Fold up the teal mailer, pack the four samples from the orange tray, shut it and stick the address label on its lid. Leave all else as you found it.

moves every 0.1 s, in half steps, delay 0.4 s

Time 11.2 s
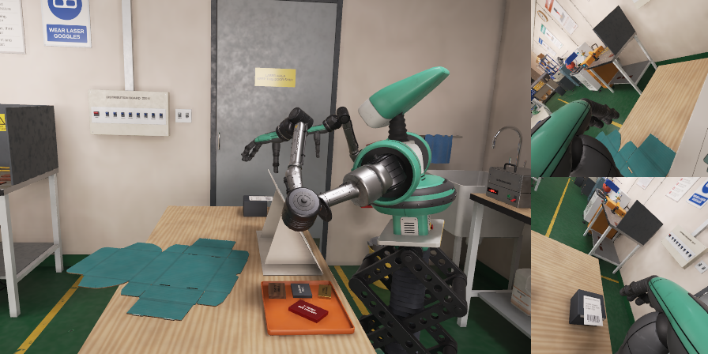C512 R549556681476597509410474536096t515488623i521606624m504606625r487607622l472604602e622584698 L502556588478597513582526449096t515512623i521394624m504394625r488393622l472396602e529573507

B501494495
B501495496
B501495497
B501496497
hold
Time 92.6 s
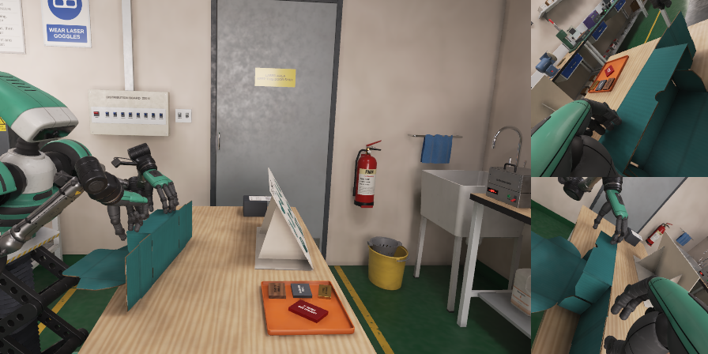C512 R419586487504598519529481594028t515525624i524568625m506569625r490540566l479539560e348593451 L415595573513599491425515565078t515500625i521407625m504407625r488407622l473407608e370601658

R450586502499500490500
R432552508500502482500
R425526513501500476500e390538459 Lm501505503
R422510521502498469500e385528464
R419510528504498467500 Lm500503503
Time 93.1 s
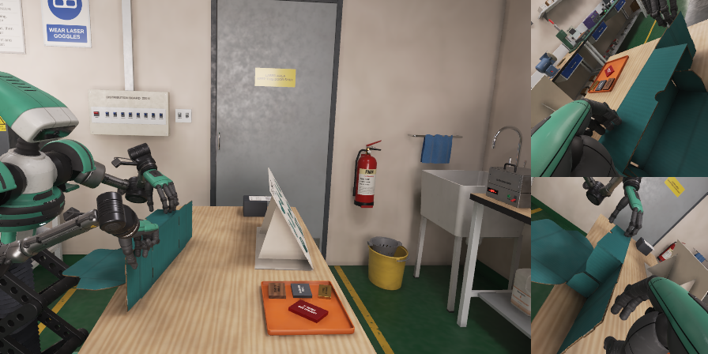C512 R425603479504597524510475596029t515525624i524569625m506569625r490540566l479539560e351591452 L415595573512599491426515565078t515500625i521407625m504407625r488407622l473407608e370601658

R422512540506498467500 Lm500502503
R426514553506496465500
R440514558506496467500i500501501 Lm500501503
R458514555505496473500
R474512549506496479500 Lm500501502
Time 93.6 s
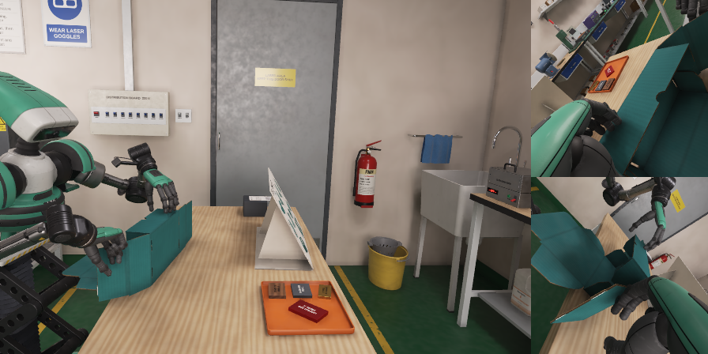C512 R407607484528593525504473596029t515525624i524569625m506569625r490540566l479539560e323599442 L415595573512599491426515565077t515500625i521407625m505409625r488407622l473407608e371601658

R480512549504496481500
R486510548506496481500i500500499m500501500 Lm499500502
R494510547506494479500
R501510544506494479500
R503510544506494481500
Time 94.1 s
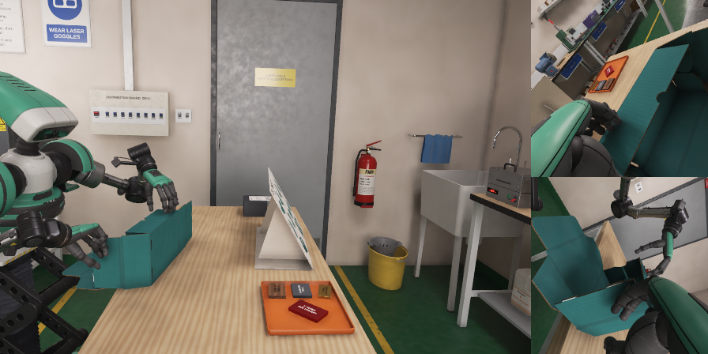C512 R395609498550581530493469595029t515525624i524570626m506569625r490540566l479539560e302607444 L415595573512599492426515565077t515500625i521407625m504408626r488407622l473407608e371601658

R504508534504496485500
R504504518
Rm501501501 Lm501502503
Rt500499500i500501500m501503501
R507480495497500510500t500493500i500506500m501509500
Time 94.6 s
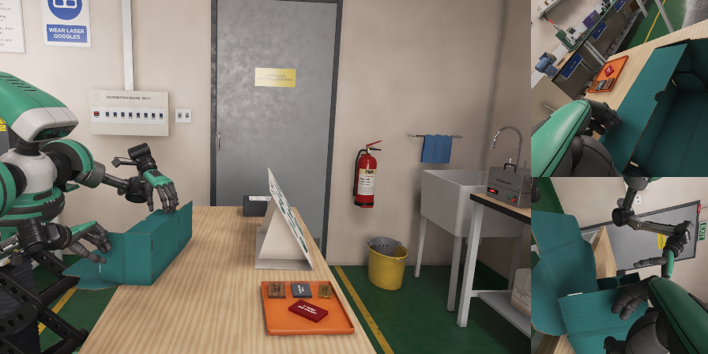C512 R393611509562570536484467593029t515525624i524570625m506569625r490540566l479539560e297615451 L415595573512599492426515565078t515500625i521407625m503406625r488407622l473407608e371601658

R513442488495504523500t500487500i500512500m500516500 L504528500m501503502
R518412484490508531500t500483500i500516500m500522499e573418433 Lm501504502
R520404481490508533500t500482500i500517500m499527498e579398434
R523414489488508534500t500487500i500512500m499523497e578396448 Lm502505502
R526428497490508531500i500508500m499509499e584428478
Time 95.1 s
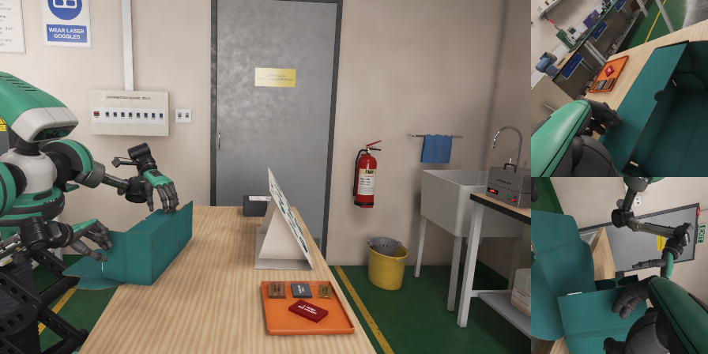C512 R394610511562570536483467593033t515523624i524571625m507571625r490540566l479539560e298616451 L415595573512599492425515565079t515500625i521407625m503405625r488407622l473407608e371601658

R533446510487508530500i500503500m500495501e599462504 Lm502505503
R544464531485508530500i500501500m500490502e620484526 Lm501505503
R552478548482508530500
R557486558481506528500 Lm501505503
R558488560479506529500
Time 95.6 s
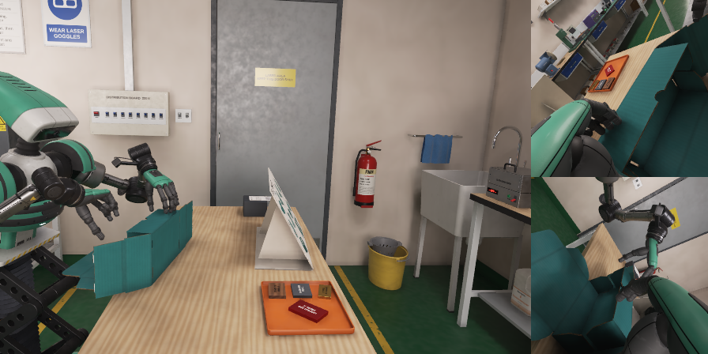C512 R398588507539589524500474597082t515501624i524593625m506603623r490540566l479539560e318594438 L415595573512599492425515565079t515500625i521407625m504406625r488407622l473407608e371601658

R556490562479508529500e604456562
R556490562479508529500
R558490560481508528500 Lm500504502
R558496560481506528500
R554504564483506526500
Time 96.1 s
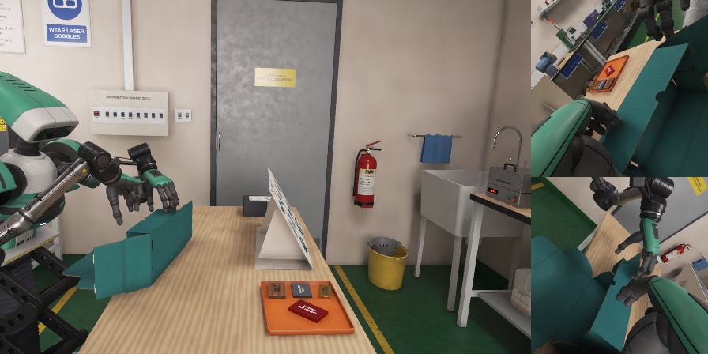C512 R409583519515599507510491599078t515500624i524593625m506594625r490540566l479539560e348589449 L415595573512599492425515565078t515500625i521407625m504407625r488407622l473407608e371601658

R544516565486504520500
R529528561493502511500
R516532546498502502500
R507524525
hold
